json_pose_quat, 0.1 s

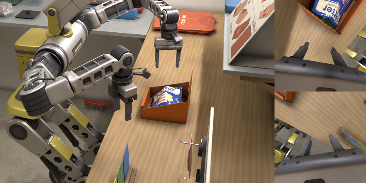R 365 -295 155, 0 0 -100, 71 -71 0, 60. L 462 118 130, 1 -12 -99, -96 -28 2, 76. Base. Camera 631 -1392 950, -16 83 -53, 98 20 1
{"right": {"position": [0.365, -0.295, 0.155], "rotation": [0.002, -0.924, -0.383, -0.001], "gripper": 0.060}, "left": {"position": [0.462, 0.118, 0.130], "rotation": [0.045, 0.798, -0.600, 0.042], "gripper": 0.076}, "base": [0.000, 0.000, 0.000]}

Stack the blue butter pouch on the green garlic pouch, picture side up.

{"left": {"position": [0.433, 0.161, 0.137], "rotation": [0.028, 0.851, -0.525, 0.024], "gripper": 0.072}}
